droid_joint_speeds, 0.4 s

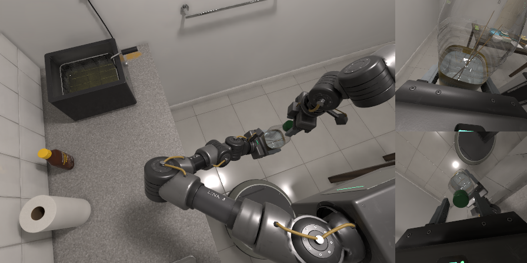R joints 122 -9 -94 107 -71 27 154, 365 68 301, 0 0 -100, -82 57 0, 58. L joints 73 49 -117 123 0 9 -127, 364 61 124, -5 -94 -34, -100 5 0, 77. Torso joints 862. Camera 218 468 915, 34 -14 -93, -33 -94 2

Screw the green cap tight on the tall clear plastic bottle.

[0.04, 0.01, 0.03, -0.01, -0.02, 0.06, -0.01, 0.47, 0.00, 0.00, 0.00, -0.01, -0.01, 0.03, -0.02, 0.38, 0.000]
